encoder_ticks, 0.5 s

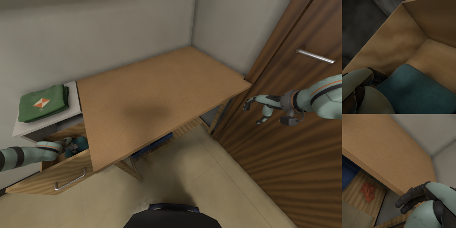R joints 50 92 -25 127 94 -71 56, 511 -279 864, 0 0 -100, 94 33 0, 49, tips 12 9 104, 17 71 105, 3 70 105. L joints 50 90 -86 90 25 -31 122, 462 564 584, 0 0 -100, -82 -57 1, 72, tips 13 3 104, 18 -81 105, 3 -81 105. Torso joints 115. Base. Head 3 34. Camera 240 5 1206, 61 4 -79, 5 -100 -2
2614,3091,1761,3489,3116,1237,2683,49,12,9,104,17,71,105,3,70,105,2622,3074,1070,3077,2334,1694,3438,72,13,3,104,18,-81,105,3,-81,105,115,0,0,2048,2082,2439

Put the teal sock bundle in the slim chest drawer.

2614,3092,1761,3489,3116,1237,2683,49,13,8,104,17,71,105,3,70,105,2673,3175,1065,3179,2434,1673,3361,81,14,14,101,17,-92,102,3,-91,105,115,0,0,2048,2080,2439
